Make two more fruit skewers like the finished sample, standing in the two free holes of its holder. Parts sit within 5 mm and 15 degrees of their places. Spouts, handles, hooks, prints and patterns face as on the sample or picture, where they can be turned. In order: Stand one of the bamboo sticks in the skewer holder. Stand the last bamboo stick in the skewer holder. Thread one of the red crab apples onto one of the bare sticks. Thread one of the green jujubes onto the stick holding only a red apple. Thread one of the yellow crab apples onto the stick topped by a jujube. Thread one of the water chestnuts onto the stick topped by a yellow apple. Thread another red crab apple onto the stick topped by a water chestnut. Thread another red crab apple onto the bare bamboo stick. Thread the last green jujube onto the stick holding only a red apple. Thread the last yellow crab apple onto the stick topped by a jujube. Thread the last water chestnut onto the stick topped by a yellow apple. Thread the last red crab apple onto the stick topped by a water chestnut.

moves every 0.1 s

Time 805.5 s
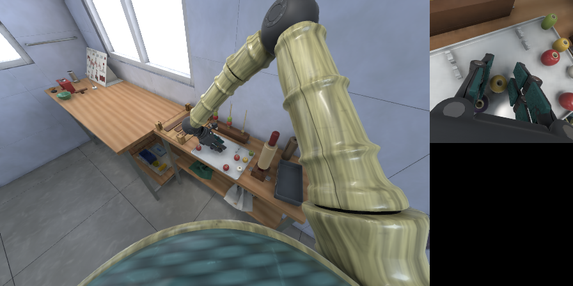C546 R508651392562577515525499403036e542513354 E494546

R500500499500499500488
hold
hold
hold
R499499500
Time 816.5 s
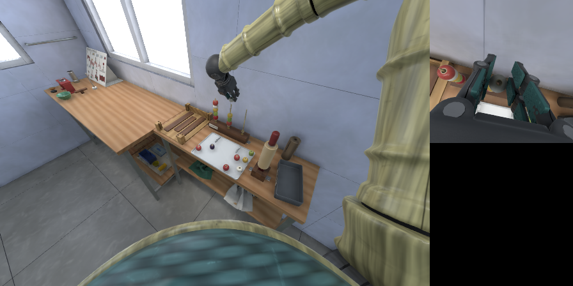C546 R524593430538576552582499442030e576483330 E494546

R504500505500501500500
hold
hold
hold
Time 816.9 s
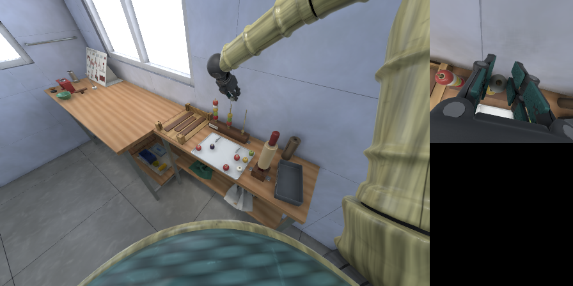C546 R525593431538576552581499441030e576483331 E494546

R499501498
R498504497
R497507495500499499500
R497509494
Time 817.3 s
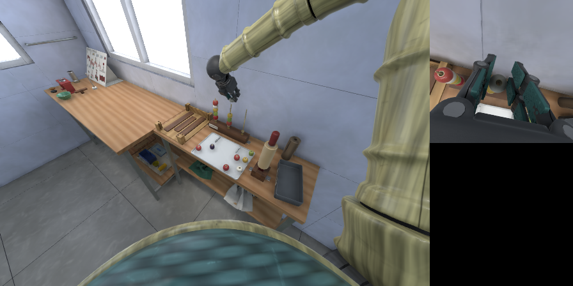C546 R525594430538576552581499442030e575483331 E494546

R498509496
R498509498
R499508499
R499506500
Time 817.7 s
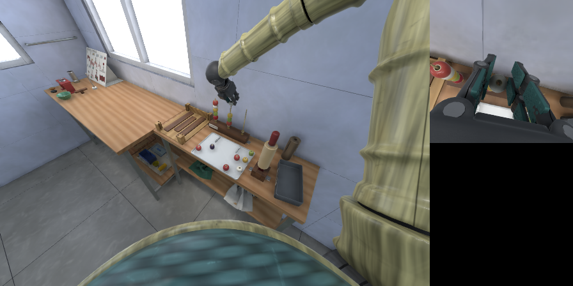C546 R524598429538576552582499442030e574484332 E494546

hold
hold
hold
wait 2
R500504500
